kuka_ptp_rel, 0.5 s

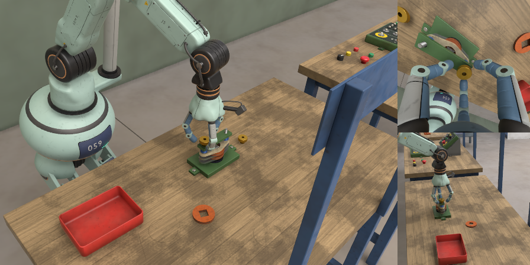R joints -5 16 95 -1 58 98, 476 47 104, 1 1 -100, -4 -100 -1, 45, tips 0 -31 146, 26 15 146, -26 15 147. Torso joints 190. Base. Camera 971 -649 791, -47 63 -61, 78 62 5

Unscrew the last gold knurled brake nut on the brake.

PTP_REL {A1 -0.03, A2 0.08, A3 -0.11, A4 -0.08, A5 0.18, A6 49.82}
GRIP(37.6)
SET_thumb({thumb_x 0.0, thumb_y 3.8, thumb_z 0.0})
SET_index({index_x -2.8, index_y -2.0, index_z -0.1})
SET_middle({middle_x 4.2, middle_y -2.0, middle_z 0.0})
